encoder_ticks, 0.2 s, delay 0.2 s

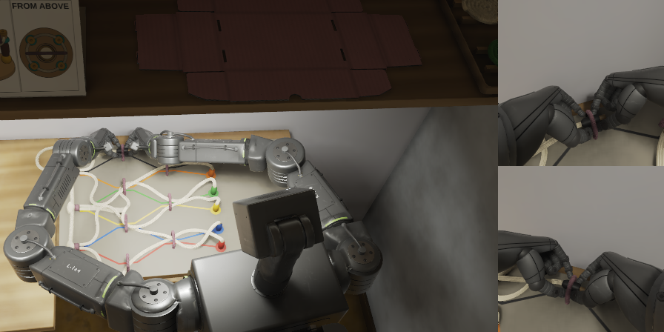R joints 83 -3 -103 63 45 -44 114, 630 175 21, 10 56 -82, 98 -19 0, 5, tips 12 27 105, 13 51 106, 5 37 57, -8 35 51, -18 34 46. L joints 69 50 -78 78 97 -36 24, 635 199 21, -5 -58 -82, -100 9 0, 12, tips 12 -22 103, 12 -57 105, 6 -37 56, -8 -35 50, -18 -34 45. Torso joints 688. Base. Camera -323 307 1385, 50 -27 -82, -28 -95 14
2995,2013,876,2763,2558,1549,3344,5,12,27,105,13,51,106,5,37,57,-8,35,51,-18,34,46,2832,2616,1158,2940,3154,1638,2317,12,12,-22,103,12,-57,105,6,-37,56,-8,-35,50,-18,-34,45,688,0,0,2048

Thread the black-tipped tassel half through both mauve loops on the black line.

2991,2064,901,2831,2529,1507,3349,0,13,33,103,14,45,104,5,37,57,-8,35,51,-17,33,47,2859,2628,1166,2961,3156,1608,2325,16,14,-17,105,12,-55,105,6,-37,56,-8,-35,50,-18,-34,46,687,0,0,2048
